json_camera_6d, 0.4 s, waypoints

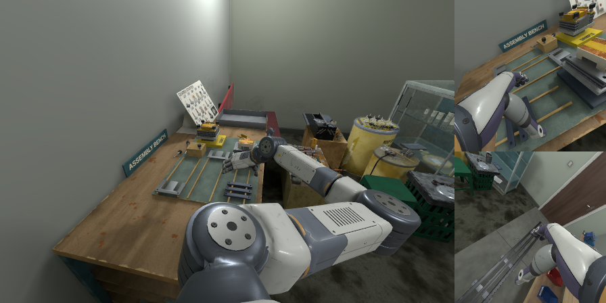R 570 250 130, 0 85 52, 99 -6 10, 96, tips 15 -12 123, 21 106 124, 4 106 125, -13 107 122, -28 104 102. L 58 81 791, 2 66 75, 95 22 -21, 96, tips 15 18 119, 21 -112 121, 4 -112 122, -12 -113 119, -28 -110 99. Base. Head 83 31. Camera 556, 0 -85 -52
{"right": {"position": [0.570, 0.250, 0.130], "rotation": [-0.121, -0.518, 0.847, 0.993, -0.062, 0.104], "gripper": 0.096, "thumb": [0.015, -0.012, 0.123], "index": [0.021, 0.106, 0.124], "middle": [0.004, 0.106, 0.125], "ring": [-0.013, 0.107, 0.122], "little": [-0.028, 0.104, 0.102]}, "left": {"position": [0.058, 0.081, 0.791], "rotation": [0.301, -0.719, 0.626, 0.953, 0.215, -0.211], "gripper": 0.096, "thumb": [0.015, 0.018, 0.119], "index": [0.021, -0.112, 0.121], "middle": [0.004, -0.112, 0.122], "ring": [-0.012, -0.113, 0.119], "little": [-0.028, -0.110, 0.099]}, "base": [0.000, 0.000, 0.000], "head": [1.450, 0.549]}

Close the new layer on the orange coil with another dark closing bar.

{"right": {"position": [0.570, 0.250, 0.130], "rotation": [-0.121, -0.518, 0.847, 0.993, -0.063, 0.104], "gripper": 0.096, "thumb": [0.015, -0.012, 0.123], "index": [0.021, 0.106, 0.124], "middle": [0.004, 0.106, 0.125], "ring": [-0.013, 0.107, 0.122], "little": [-0.028, 0.104, 0.102]}, "left": {"position": [0.053, 0.116, 0.788], "rotation": [0.291, -0.728, 0.621, 0.957, 0.212, -0.199], "gripper": 0.096, "thumb": [0.015, 0.018, 0.119], "index": [0.021, -0.111, 0.121], "middle": [0.004, -0.112, 0.122], "ring": [-0.012, -0.112, 0.118], "little": [-0.028, -0.110, 0.099]}, "base": [0.000, 0.000, 0.000], "head": [1.449, 0.549]}
